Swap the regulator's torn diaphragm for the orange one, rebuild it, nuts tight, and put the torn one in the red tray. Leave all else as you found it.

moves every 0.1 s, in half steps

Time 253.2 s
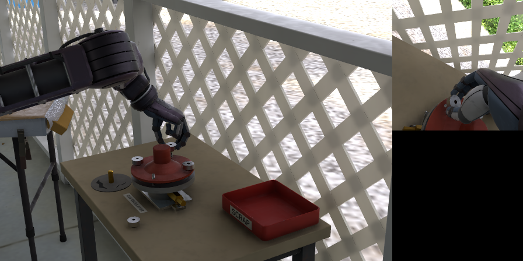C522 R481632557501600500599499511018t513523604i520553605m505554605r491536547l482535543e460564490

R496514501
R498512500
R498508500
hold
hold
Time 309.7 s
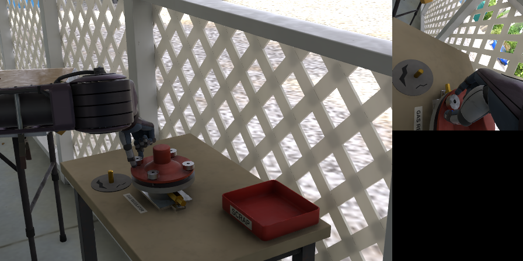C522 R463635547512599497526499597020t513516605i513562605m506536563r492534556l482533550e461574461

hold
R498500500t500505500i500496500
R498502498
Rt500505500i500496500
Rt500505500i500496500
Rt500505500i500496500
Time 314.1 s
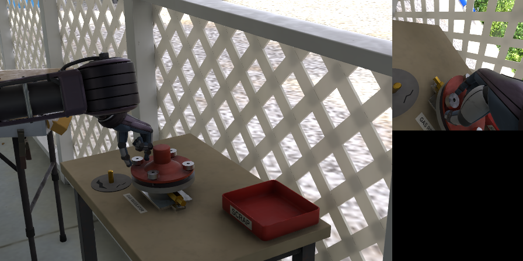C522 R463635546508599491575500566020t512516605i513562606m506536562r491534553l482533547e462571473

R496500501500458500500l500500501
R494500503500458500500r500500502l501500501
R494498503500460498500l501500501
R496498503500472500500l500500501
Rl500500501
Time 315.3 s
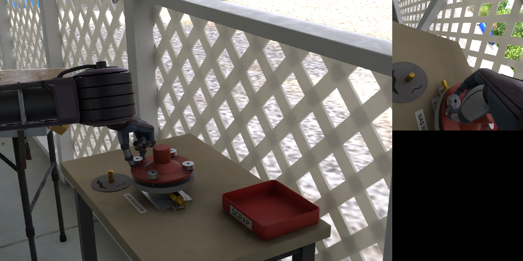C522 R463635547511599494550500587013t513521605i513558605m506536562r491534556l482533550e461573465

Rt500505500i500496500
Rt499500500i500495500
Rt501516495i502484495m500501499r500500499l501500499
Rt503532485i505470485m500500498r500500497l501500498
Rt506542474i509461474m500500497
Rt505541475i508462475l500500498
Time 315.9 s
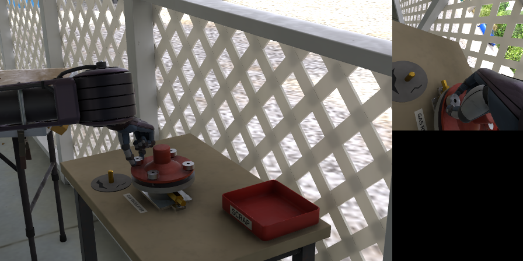C522 R463636547511599494549500587008t514525604i513555605m506536560r492534553l482533548e461573465

Rt505541475i508461475m500500497r500500498l500500498
R496498503500502500500r500500498
R497498505502516500500i509459474m500500497r500500498l501501498
R497498505502530500500e502494522
R497498507500540500500t505539476m500500497r500500498l500501498
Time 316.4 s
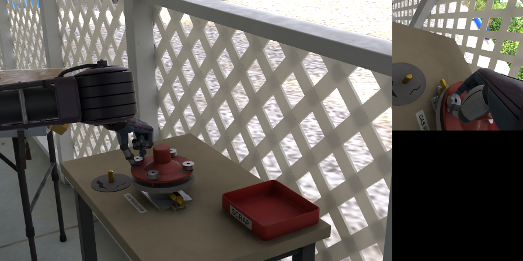C522 R463636546510599493560499580007t512526604i513556605m506536556r492534551l483534545e462573467

R497498507500542500500
R497498507500542500500
R499498504500542500500t510539476m500501498r500501498l500500498
R501496504500540500500e499484539
R500496502500536500500e495472540
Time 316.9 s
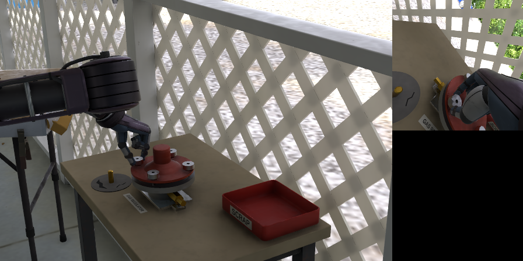C522 R462636547507599491582500557007t506526603i514555604m506537553r492535548l482534543e462571476

R502496500500532500500t515539476i508461475r500501499l500501500e494468534
R502496498500528500500e492468532
R503496495500524500500
R503496493498520498500t517540475i507462476r500501499e493478520
R503496493498518500500
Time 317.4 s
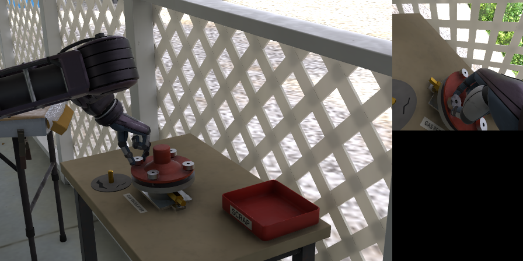C522 R463636547505599490592499540007t505526603i515554604m506537553r492536547l482535543e461565483

R501496492498516500500t518540475i507462477e494480513
R501496492500512500500e496486509
Rt519540474
hold
hold
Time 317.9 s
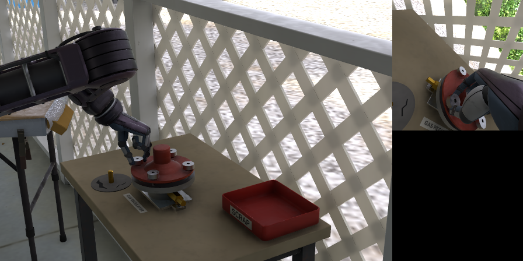C522 R463636547505599490594499534007t508526604i515555604m506537553r492536547l482535543e460563485

hold
Rt510523491i502478491
Rt499500500i500499500
Rt499498500i499502500
Rt498496499i497504500
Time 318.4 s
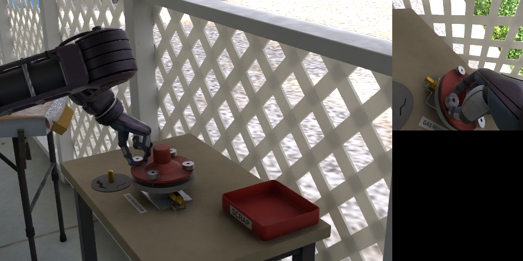C522 R463635546505599489594499534011t508523604i516557605m506537553r492536547l482535543e460563485

Rt500490499i498507500m500499502r500500501l500500501
Rt503491500i498509500m500500505r500497503l501498504
Rt504494501i498506500m499499507r500498505l500499503
Rt503499501i498500500r500499503l501498504
R498500502t502501501m500500504r500500502l500500502
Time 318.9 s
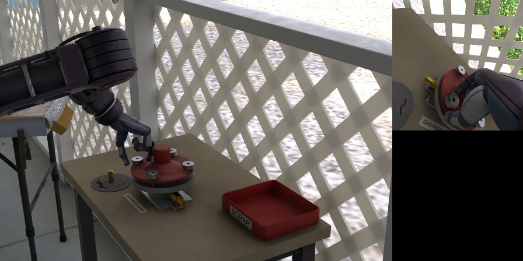C522 R463635546504599489594499534022t511515604i513564605m505536560r492534551l482534547e460562485

R497500505i499497500m500500503r500500502e497492507
R495500507t501501500l500500501
Rm500500501r500500502l500500501
Rr500500502l500500501
Rl500500501
Rr500500502
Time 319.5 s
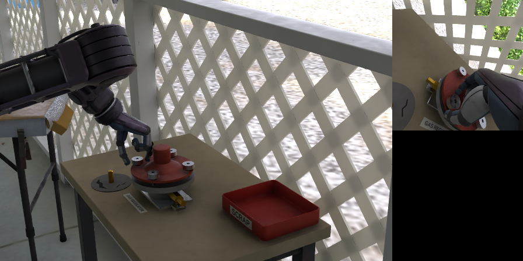C522 R463636547504599489594499534020t512517604i513562605m505536562r492534554l482534549e460561486

R498496500l501499501
R498480500e493480497
R500458500500496500500e491468485
R508434497502486502500e490464459
R519422490505472503500e494474426
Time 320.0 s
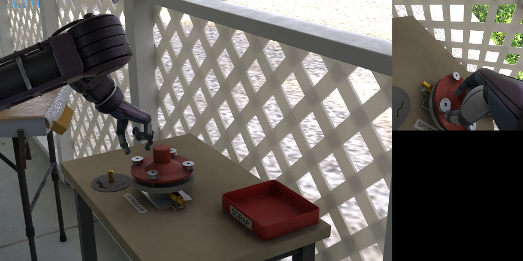C522 R464627547504599490592500539020t512517604i513562605m505536562r492534556l482533550e458557483

R544428484507464505500
R565444478507462505500e501522396
R583472475507462503500e505554407
R589500473507460503500e507576417
R589528473505460503500
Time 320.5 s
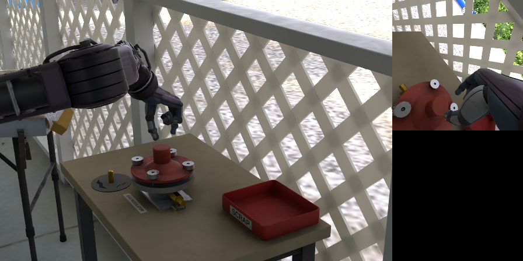C522 R481619541502600497575500566020t512517604i513562605m505536562r492534556l482533550e459563462

R577546476505462503500
R552558484505468503500
R529564491504476501500
R509560496504486499500
R502548498502494500500e504530499
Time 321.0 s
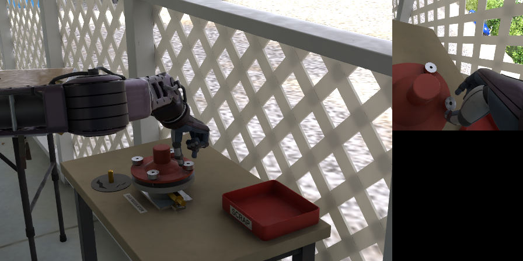C522 R491633538500600500560500580020t512517604i513562605m505536562r492534556l482533550e459573456

R498526500
hold
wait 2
Rt500505500i500496500
R496500501500502500500
hold
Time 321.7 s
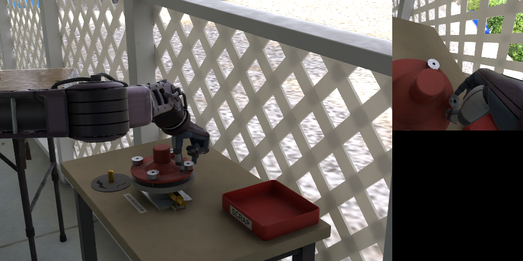C522 R491635538500600501560500580015t513520604i513559605m505536562r492534556l482533550e460575456

Rt500504500i500496500
Rt500504500
Rt500504500i500496500
Rt501506499i501494499
Rt503523491i504477491m500500498r500500498l500500499
Rt505537480i507464480m500500497l500500498
Rt506540476i507461476r500500497
Rt506540476i507461475m500500497l501500498
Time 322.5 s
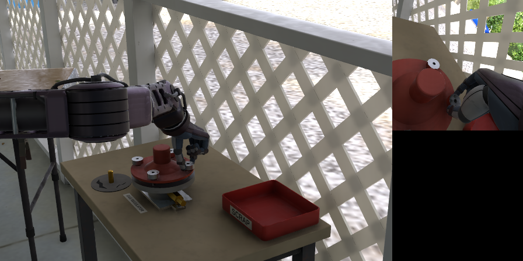C522 R491635538500600500561500579007t513525604i514555605m505536560r492534554l482533548e460575456

R498498500m500500497r500500498l501500498
R498498500500502500500r500500498
R498498502500516500500m500500497r500500498l500500498
R498498502500530500500
R497498505500540500500m500500497r500500498l500500498
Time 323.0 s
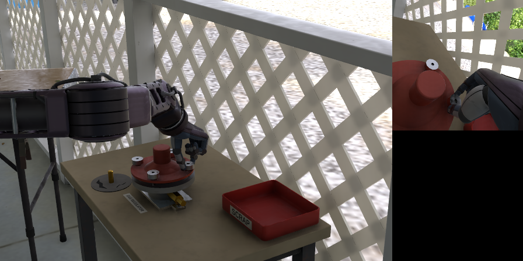C522 R491635538500600501568500574007t511526604i513556605m506536555r492534551l483533546e460575457

R499498504500542500500
R499498504500544498500
R498498502500542498500t512539476m500501499r499501498l500501499
R500498502500540500500
R502498500500536500500
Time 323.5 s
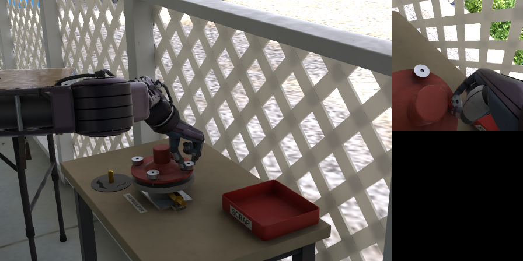C522 R491636539500600501588499547006t504527603i514555604m505537553r492534548l482534544e461575462

R502496498498532500500t517539476i507462476r500501499l500501499e504492520
R501496496498528500500
R503496493498524500500t520539476r500501499
R502496491500520498500
R502496489500518498500t521539475i506463477r500501499
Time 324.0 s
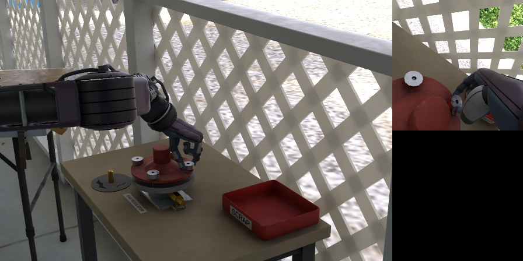C522 R491636539500600501596500528006t503527603i515554604m505537553r492535547l482535543e462574466

R502498487500518500500
hold
Rt520540474
hold
hold
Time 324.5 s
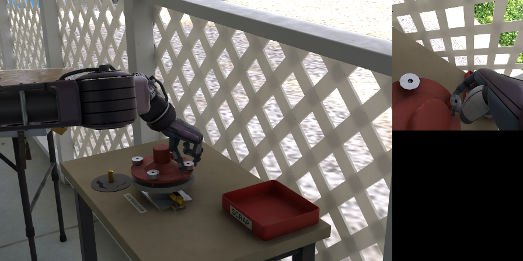C522 R491635538500600501598499522007t507526603i515555604m505537553r492536547l482535543e462575466

Rt511523491i502477490
Rt498500500i500499500
Rt498499500i501502500
R497498492t498498499i502504500
Rt500490499i501508500m500500502r500500501l500500501
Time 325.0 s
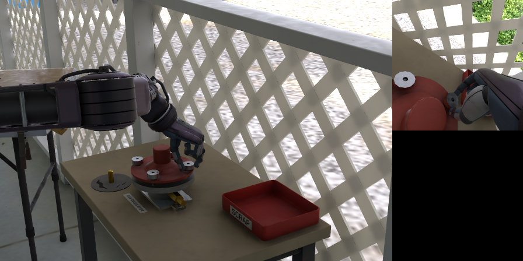C522 R492635537500600501598500520010t507524604i515557605m505537553r492536547l482535543e462575466

Rt503491500i500509500m500500505r500498505l500499504
Rt504494501i499504501m500499506r500499504
Rt504499501i498499501m500499506r500498504
R498498502m500500505r500499504l501498503
R497498505i499498500l501499503
